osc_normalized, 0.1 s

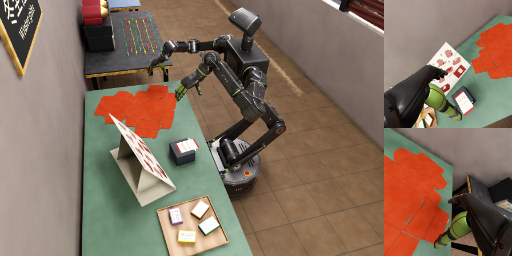R 508 -283 150, -5 2 -100, 95 -31 -6, 96, tips 15 -12 123, 21 106 124, 4 106 125, -13 107 122, -28 104 102. L 430 272 364, 0 0 -100, -100 0 0, 96, tips 15 12 123, 21 -106 124, 4 -106 125, -13 -107 122, -28 -104 102. Base. Camera 714 1368 1198, -20 -70 -68, -97 24 3

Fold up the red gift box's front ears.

[-0.008, -0.003, -0.006, -0.015, 0.013, 0.007, -1.00, 0.000, 0.000, 0.000, 0.000, 0.000, 0.000, 0.000, 0.000, 0.000, 0.000, 0.000, 0.000, 0.000, 0.000, 0.000, 0.000, -0.002, 0.000, 0.000, 0.000, 0.000, -1.00, 0.000, 0.000, 0.000, 0.000, 0.000, 0.000, 0.000, 0.000, 0.000, 0.000, 0.000, 0.000, 0.000, 0.000, 0.000, 0.000, 0.000, 0.000]
